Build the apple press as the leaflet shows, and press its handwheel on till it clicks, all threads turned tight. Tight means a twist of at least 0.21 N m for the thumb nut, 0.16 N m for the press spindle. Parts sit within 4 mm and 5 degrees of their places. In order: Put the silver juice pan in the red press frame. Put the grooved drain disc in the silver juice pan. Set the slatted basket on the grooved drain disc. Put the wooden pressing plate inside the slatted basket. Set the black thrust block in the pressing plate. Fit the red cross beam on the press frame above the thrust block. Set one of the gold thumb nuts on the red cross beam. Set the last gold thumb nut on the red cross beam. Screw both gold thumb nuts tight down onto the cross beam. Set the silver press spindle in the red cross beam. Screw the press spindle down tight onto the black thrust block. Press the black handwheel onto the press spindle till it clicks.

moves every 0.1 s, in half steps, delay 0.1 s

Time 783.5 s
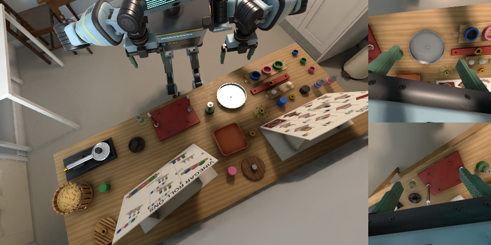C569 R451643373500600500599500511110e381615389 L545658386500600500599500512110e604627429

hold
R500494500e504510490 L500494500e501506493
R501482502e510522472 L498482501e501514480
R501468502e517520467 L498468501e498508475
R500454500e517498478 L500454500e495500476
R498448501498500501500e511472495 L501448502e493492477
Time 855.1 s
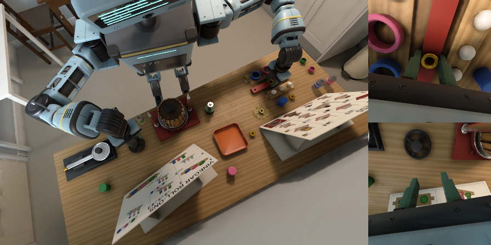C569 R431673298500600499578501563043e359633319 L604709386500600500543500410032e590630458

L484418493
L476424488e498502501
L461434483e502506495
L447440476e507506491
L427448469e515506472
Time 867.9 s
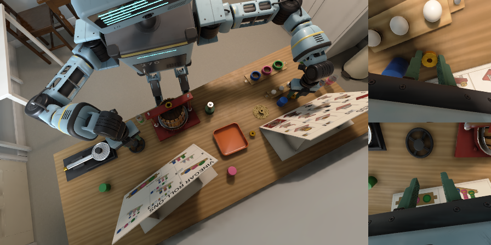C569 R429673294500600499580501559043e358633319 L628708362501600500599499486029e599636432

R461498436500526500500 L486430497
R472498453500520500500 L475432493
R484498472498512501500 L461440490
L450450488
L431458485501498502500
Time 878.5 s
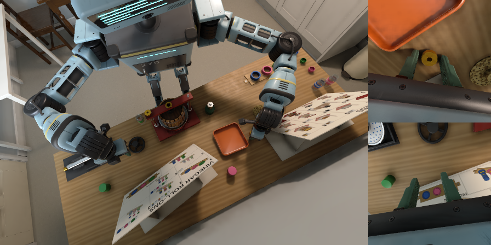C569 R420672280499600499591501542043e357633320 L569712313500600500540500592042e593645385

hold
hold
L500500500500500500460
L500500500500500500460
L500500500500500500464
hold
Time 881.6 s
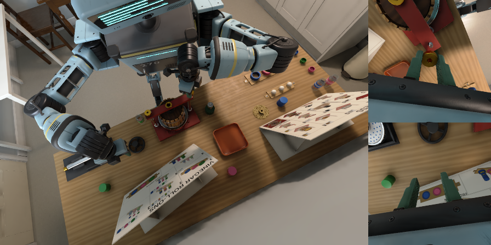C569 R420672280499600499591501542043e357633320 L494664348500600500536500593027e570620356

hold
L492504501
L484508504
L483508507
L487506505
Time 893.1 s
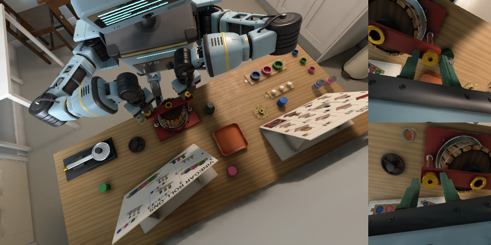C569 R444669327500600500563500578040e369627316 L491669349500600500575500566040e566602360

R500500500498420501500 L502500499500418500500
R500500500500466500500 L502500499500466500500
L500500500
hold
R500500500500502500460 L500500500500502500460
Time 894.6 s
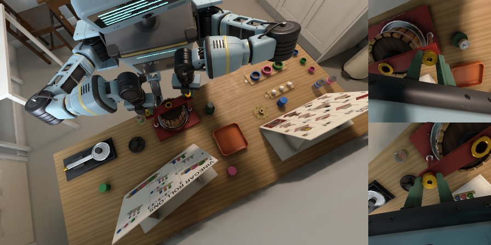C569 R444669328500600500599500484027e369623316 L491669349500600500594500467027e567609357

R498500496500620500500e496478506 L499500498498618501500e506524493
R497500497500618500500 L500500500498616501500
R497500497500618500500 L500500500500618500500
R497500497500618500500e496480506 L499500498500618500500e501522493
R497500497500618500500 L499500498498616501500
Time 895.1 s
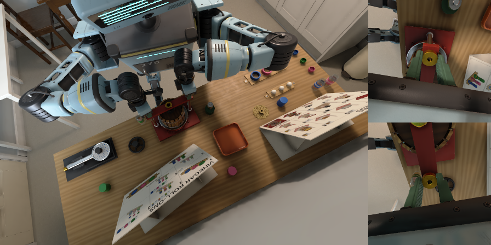C569 R445669327500600500529500404027e369617317 L491669349500600500511500401027e567616355

R497500497500620500500 L501500497498618501500
R497500499500618500500e497474508 L501500497500616500500
R497500499500620500500 L501500497498618501500
R497500499500618500500 L499500498498616501500e500518496
R497500499500618500500 L499500498498618501500
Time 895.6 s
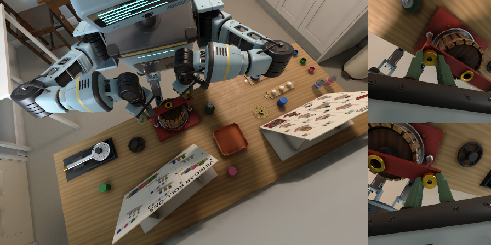C569 R445669327500600500434500425027e368613319 L491669349500600500422500437027e567622353

R497500499500618500500e499474509 L498500496498618501500
R497500499500618500500 L498500496498616501500
R498500501500618500500 L498500496498618501500
R498500501500618500500e502472510 L498500496498618501500e498518494
R498500501500618500500 L498500496499618503500
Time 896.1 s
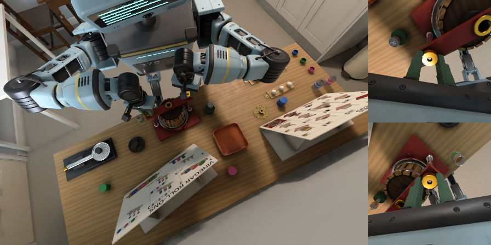C569 R444669327500600500404500528027e368607321 L491669349501600500410501543027e566628351

R498500501500616500500 L497500497499616503500
R498500501500582500500 L497500497499582503500
R500500500500534500500 L497500497499536503500
hold
hold
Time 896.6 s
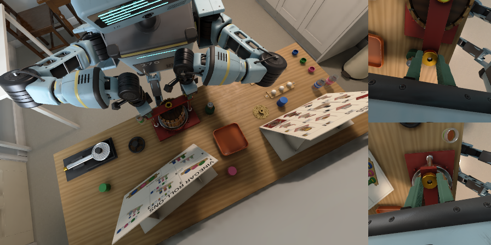C569 R444669327500600500445500583027e369602323 L491669349501600500460500592027e565633350

L500500500500500500500
hold
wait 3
R499500498500488500513 L497500499501484502513
R499500498500468500500 L497500499499466503500e502488504
R500500500500432500500 L497500499500432500500e510460509
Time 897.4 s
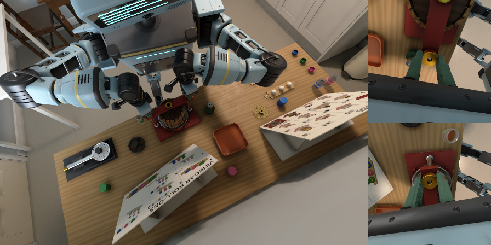C569 R444669327500600500442500581034e369602323 L491669349501600500456500590029e565633351

R500500500500400500500 L500500500500400500500
R500500500500386500500 L500500500500384500500e503470507
R500500500500384500500 L500500500501382502500
R500500500500382500500e501522493 L502498499500382500500e502476510
R500500500500382500500 L501500502502384499500
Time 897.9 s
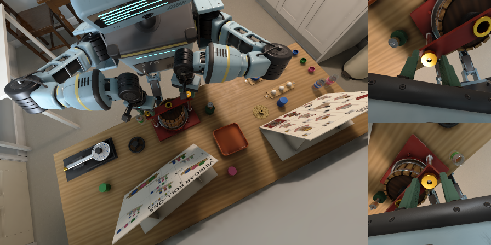C569 R444669327500600500400500505040e368608320 L491669349500600500402500521040e567624353

R500500500500382500500e500518494 L500500500500384500500e501476508
R500500500500382500500 L499500498500382500500
R500500500500388500500 L500500500500388500500
R500500500500394500500 L500500500500394500500
R500500500500392500500e500516496 L500500500500392500500
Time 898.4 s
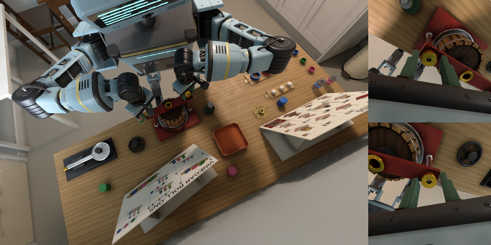C569 R444669327500600500450499413040e368614318 L491669349500600500436500423040e567618354

R500502500500388500500 L500500500501388502500
R500500500500384500500 L501500502501384502500
R500500500500382500500e503516497 L500500500502382499500
R500500500500382500500 L500500500502382499500
R500500500500384500500 L500500500500384500500e502474510
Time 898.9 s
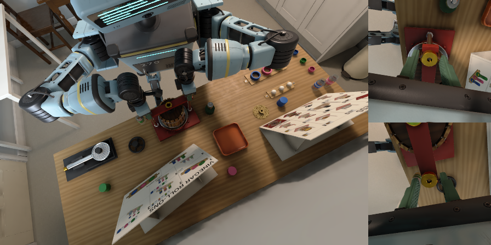C569 R444669327500600499553500415040e368619317 L491669349500600500538500408040e567613356

R500500500500382500500 L500500500500382500500
R500500500500384500500e503514497 L500498500500384500500e497472510
R500500500500384500500 L500498500500384500500
R500500500501384502500 L500500500501384502500e496472512
R500500500498382501500 L500502500501384502500
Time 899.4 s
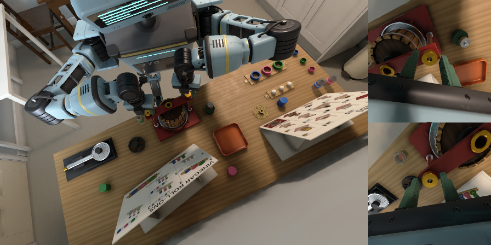C569 R444669327500600500599500510040e369624316 L491669349500600500600500494040e566606358

R500500500500384500500e501514497 L502500499500384500500
R500500500500382500500 L500500500500382500500e492468512
R500500500500386500500 L500498500500384500500
R500500500500418500500 L500498500500418500500
R500502500500466500500 L500500500500468500500
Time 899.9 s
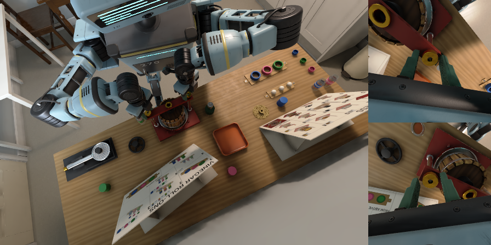C569 R444669327500600500527500596040e370630315 L491669349500600500542500591040e565597362

L500500500500494500500
hold
hold
hold
R500500500500514500460 L500500500500514500460
R500500500500534500500e499482503 L500500500500532500500
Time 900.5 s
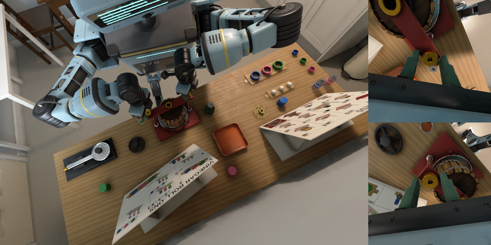C569 R444670327500600500520500598040e370630315 L491669349500600500536500593040e564597362

R500500500500568500500e494458507 L500500500500566500500e505512496
R499500498500600500500 L499500498500600500500
R499500498500616500500e498474505 L499500498500616500500
R499500498500618500500 L499500498500618500500
R499500498500618500500 L500502500500618500500e507526491
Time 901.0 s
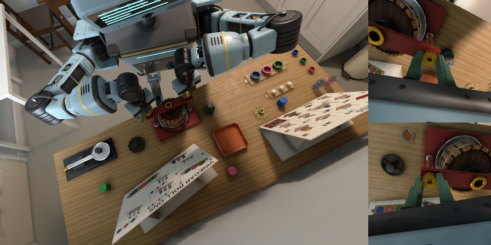C569 R444670327500600500579500561027e369623316 L491669349500600500588500547027e566602360

R499500498500618500500 L500502500500618500500
R498500496500618500500e496478506 L500502500500618500500
R498500496500618500500 L500502500500618500500
R498500496498618501500 L500502500500616500500e501524491
R497500497498616501500 L500502500500616500500
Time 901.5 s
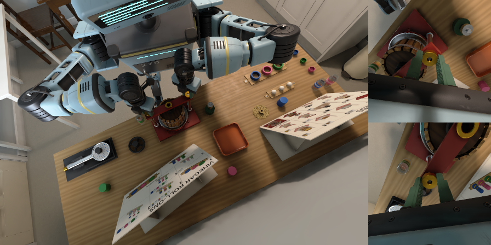C569 R444670327500600500584500446027e369617318 L491669349500600500573500432027e567611356

R497500497500614500500 L500502500500612500500
R497500497500610500500 L500502500500610500500e504522494
R497500497500612500500 L500502500500612500500
R497500497499616503500 L500500500500614500500
R497500499499620503500 L500500500500618500500e500522494
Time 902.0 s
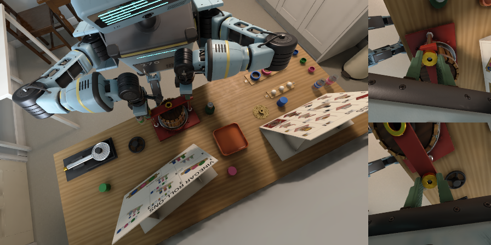C569 R445670327500600500492500400027e368613319 L491669349500600500475500403027e567618354

R497500499500618500500 L499500498498618501500
R497500499500616500500 L499500498498616501500
R497500499500616500500e502472510 L499500498498616501500e500520496
R497500499500618500500 L499500498498616501500
R497500499500618500500 L499500498498616501500
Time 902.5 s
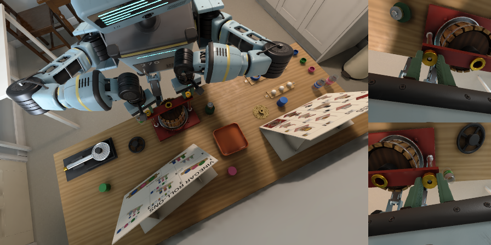C569 R444670327500600499411500454027e368608320 L491669349500600500405500469027e567623353

R497500499500618500500e502474510 L499500498498618501500e498518494
R497500499500618500500 L499500498498618501500
R497500499500616500500 L499502498499616503500
R497500499500614500500e505470513 L499500498501614502500e498520496
R497500499500580500500 L497500499500578500500
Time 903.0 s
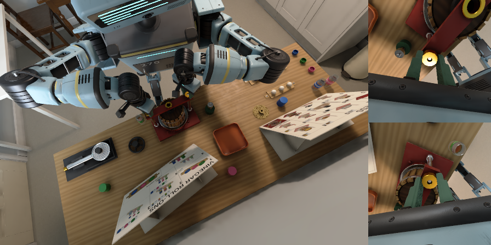C569 R444670327500600499419500559027e369601323 L491670349500600500430500572027e566629351

R499500498500530500500 L497500499500530500500
hold
hold
R499500498500488500513 L497500499500486500513
R499500498500468500500 L499500498500466500500
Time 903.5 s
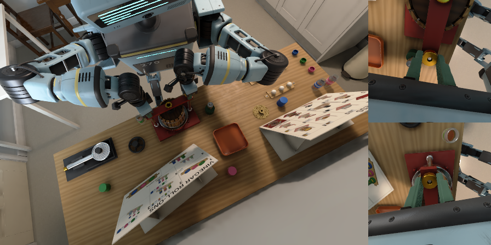C569 R444670327500600500445500583027e370598324 L491670349500600500460500592027e566631351

R500500500500432500500 L500502500500432500500
R501500502500400500500 L501500502500400500500e507480506
R499500503500384500500 L501500502500384500500
R500500500500382500500e496524491 L500500500500382500500
R500502500500382500500 L500500500500382500500e505474507
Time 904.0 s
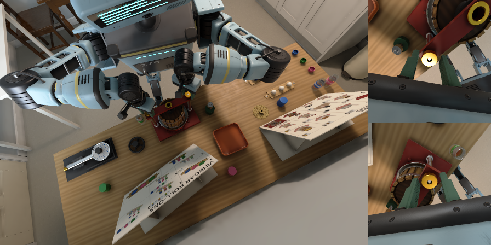C569 R444670327500600499404500527040e369604322 L491670349500600500409500543040e566627352

R500500500500382500500 L500500500500382500500
R500500500501384502500e501522491 L500500500500384500500
R500500500500384500500 L500500500501384502500
R500500500500382500500 L502500499501382502500e502474510
R500500500500382500500 L500500500502380499500
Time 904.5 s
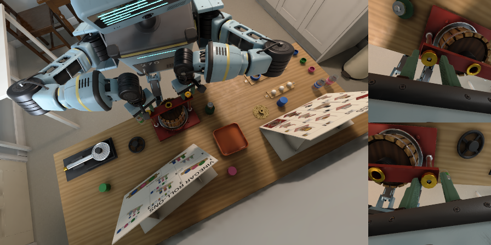C569 R444670327500600500433500425040e368610320 L491670349500600500422500438040e567621353

R500500500500382500500e504520494 L500500500502382499500
R500500500500382500500 L500500500500382500500
R500500500500382500500e502516495 L500498500500384500500e499474509
R500500500500382500500 L500500500500382500500
R500500500500382500500 L500500500500382500500
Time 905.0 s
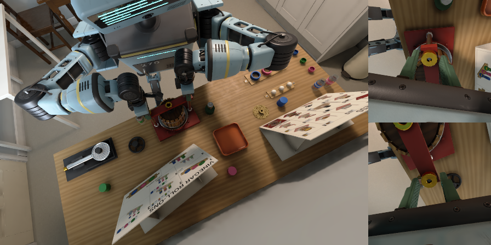C569 R444670327500600500539500408040e368616318 L491670349500600500523500403040e567615355

R500500500500382500500e502516495 L500500500501382502500e500474511
R500500500500382500500 L500500500501382502500
R501500502500384500500 L500500500500384500500
R500502500500384500500e505516496 L500500500502384499500e495472509
R500500500498382501500 L500500500500382500500
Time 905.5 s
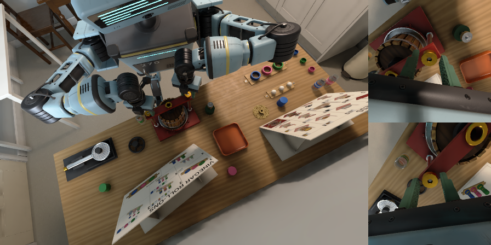C569 R444670327500600500600500494040e369622317 L491670349500600500598500478040e567608358

R500498500498382501500 L500500500500382500500
R500500500501382502500e505516496 L500500500501382502500e494470513
R502500499501384502500 L500498500501384502500
R500500500500392500500 L500498500500392500500
R500502500500434500500 L500500500500434500500
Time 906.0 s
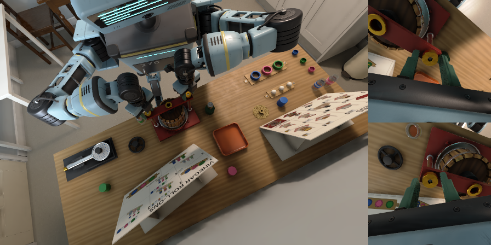C569 R444670327500600500548501588040e370626316 L491670349500600500562500579040e565600361

R499502498500478500500 L500500500500478500500
R500500500500496500500 L502500499500496500500
hold
hold
hold
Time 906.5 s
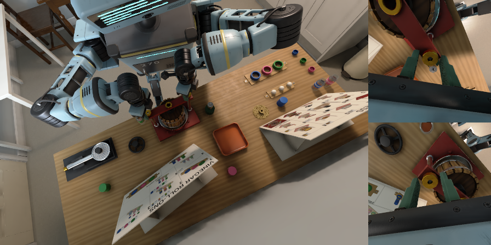C569 R444670327500600500520500598040e370628315 L491670349500600500536500593040e565598362

R500500500500514500460e496490502 L500500500500514500460
R500500500500532500500 L500500500500532500500
R500500500500568500500 L500500500500568500500e502512495
R499500498500600500500 L500500500500600500500
R499500498500614500500 L500500500500614500500
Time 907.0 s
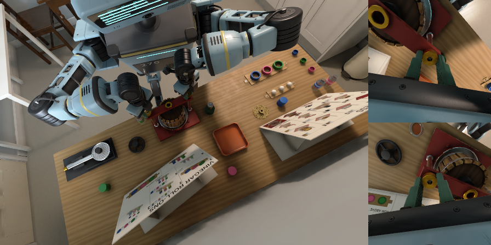C569 R444670327500600500555500584027e369626316 L491670349500600500568500573027e565600361

R499500498500618500500e497480503 L500500500500618500500e506528489
R499500498500618500500 L500500500500618500500
R499500498500618500500 L501500502498616501500
R499500498500620500500e496480506 L501500502498618501500e503526492
R498500496500618500500 L501500502500618500500
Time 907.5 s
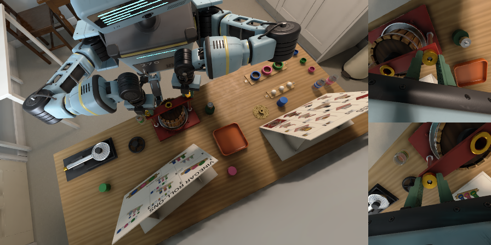C569 R444670328500600500599500488027e369622316 L491670349500600500596500472027e567608358

R498500496500618500500 L501502502500618500500e503526492
R497500497500618500500 L503502501500618500500
R497500497500618500500e496476506 L503502501500618500500e503520497
R497500497498620501500 L503502501499620498500
R497500499498618501500 L503500501499618498500
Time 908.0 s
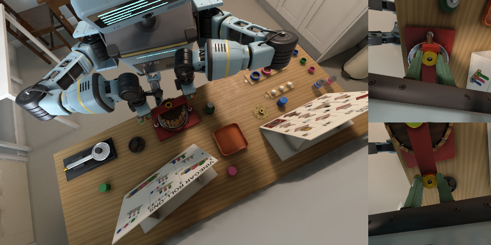C569 R445670327500600500532500405027e369616318 L491670349500600500516500401027e567614356

R497500499498618501500e499476507 L502500499499618498500
R497500499500618500500 L502500499497618499500
R497500499500620500500 L502500499498618501500e500522496
R497500499501618502500 L502500499498616501500
R497500499501618502500e501474508 L501500497498618501500e500520496
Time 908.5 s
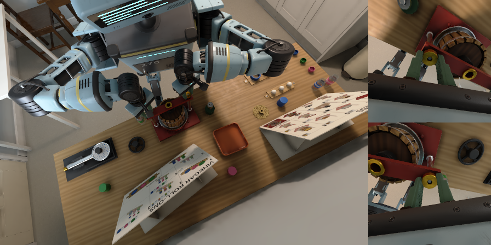C569 R445670327500600500428500430027e368611319 L491670350500600501418500443027e567621353

R497500499500616500500 L501500497498618501500
R497500499500616500500 L501500497498616501500
R498500501500618500500e503472512 L499500498498616501500e501520497
R498500501500618500500 L499500498499616503500
R498502501500616500500 L499500498499618503500
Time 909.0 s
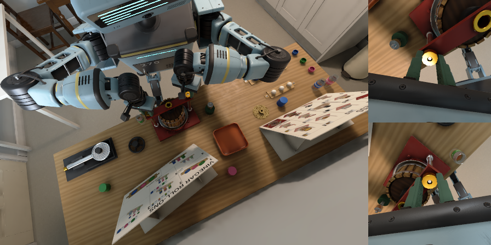C569 R444670327500600499406500534027e369604322 L491670350501600501413501549027e566627352

R498502501500608500500e505472511 L499500498499610503500e498518496
R500502500500568500500 L497500499499568503500
R499500498500524500500
hold
hold
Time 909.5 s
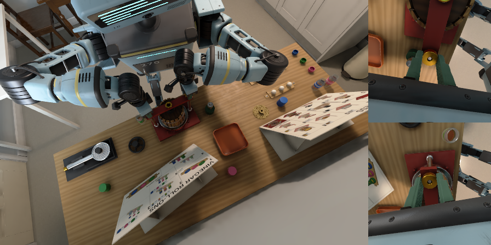C569 R444670327500600500445500584027e370599324 L491670349501600500459500591027e566631351

R500500500500486500513 L497500499501486502513
R500500500500466500500 L497500499501468502500
R500502500500434500500 L497500499501436502500
R500500500500406500500 L500500500500404500500e504480505
R500500500500392500500 L503500501500390500500
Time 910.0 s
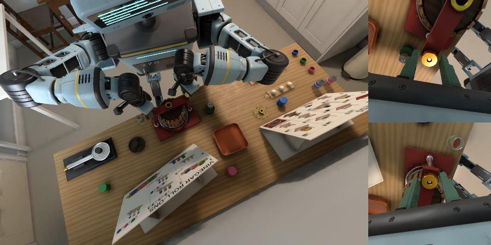C569 R444670327500600499419500558040e369601323 L491670349500600500430500571040e566630351

R500500500500388500500e499520492 L501500502500390500500
R500500500500390500500 L500500500500390500500
R500500500500390500500 L500502500500388500500e502478506
R500502500501390502500 L500500500500390500500
R500500500500388500500 L500500500502388499500e502474506
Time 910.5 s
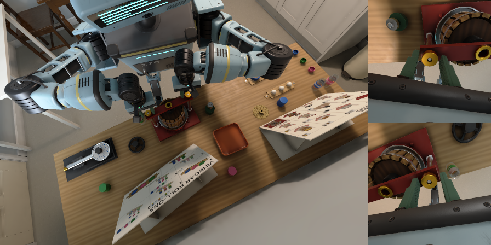C569 R444670327500600500409500458040e368608321 L491670349500600499404500474040e567624353

R500500500500388500500e498518494 L502500499502388499500
R500500500500390500500 L500498500500390500500
R501498502500390500500 L500500500500392500500
R500500500500390500500e500516496 L500502500500390500500
R500500500500390500500 L500500500500390500500
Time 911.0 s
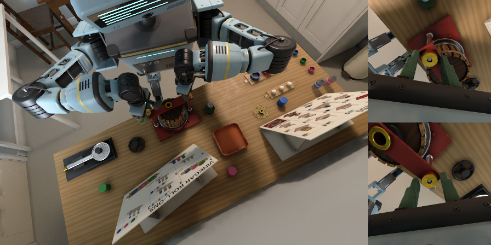C569 R444670327500600500503500400040e368614318 L491670349500600500486500401040e567617355

R500500500500390500500 L500498500500390500500e501474508
R500502500500390500500 L500500500500390500500
R500500500500390500500 L500500500501390502500e500474511
R500500500501390502500e500514496 L500500500501390502500
R500500500500398500500 L500500500500398500500
